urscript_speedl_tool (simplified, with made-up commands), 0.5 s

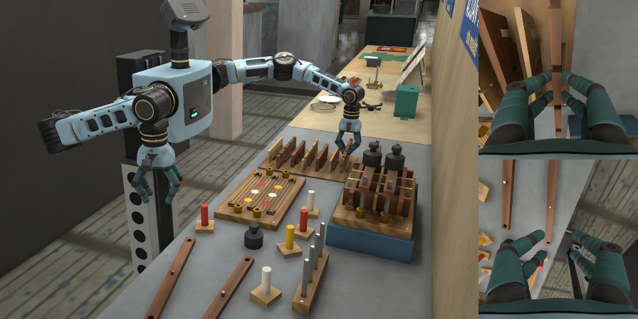R -191 476 897, 0 100 0, -100 0 5, 38, tips 19 -27 131, 19 27 131, -19 27 131, -19 -27 131. L 429 614 1537, 1 100 0, 92 -1 -39, 5, tips 19 9 131, 19 -13 131, -19 -12 131, -19 10 130. Base. Camera 693, 0 39 92, 100 0 0

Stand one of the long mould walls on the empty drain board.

right: speedl(in_tool([0.000, 0.000, 0.000, 0.00, 0.00, 0.00]), a=5)
right: rq_move(168)
right: set_thumb([0.000, 0.000, 0.000])
right: set_index([0.000, 0.000, 0.000])
right: set_middle([0.000, 0.000, 0.000])
right: set_ring([0.000, 0.000, 0.000])
left: speedl(in_tool([-0.193, -0.081, -0.058, 0.02, -0.02, 0.00]), a=5)
left: rq_move(255)
left: set_thumb([0.000, 0.000, 0.000])
left: set_index([0.000, 0.000, 0.000])
left: set_middle([0.000, 0.000, 0.000])
left: set_ring([0.000, 0.000, 0.000])
set_base([0.000, 0.000, 0.000])
